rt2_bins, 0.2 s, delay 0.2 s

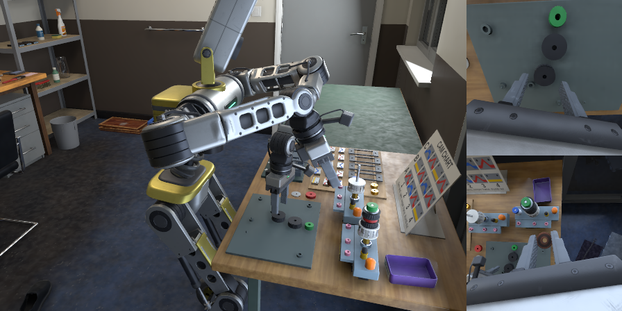R 447 -252 280, 45 12 -88, 26 -96 0, 25. L 288 -63 61, 0 0 -100, -23 -97 0, 55. Base. Camera 472 -1044 703, -29 86 -43, 95 32 -2

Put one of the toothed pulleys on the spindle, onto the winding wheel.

0 128 128 128 128 128 128 225 128 128 128 128 128 128 127 128 128 128
